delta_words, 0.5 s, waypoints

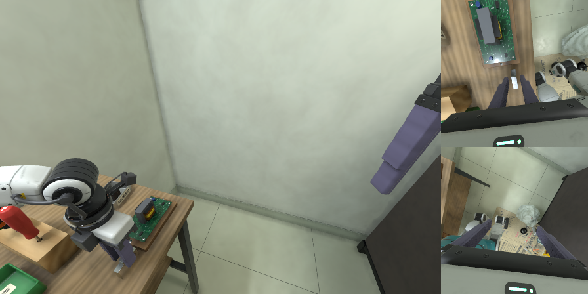R 296 167 165, 0 100 0, 100 0 -4, 128. L -242 456 201, 0 100 0, 95 0 -32, 32. Base. Camera 1324, 0 54 84, 100 0 0

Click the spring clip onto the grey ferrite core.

L tipaway 0 close 32 B500500500
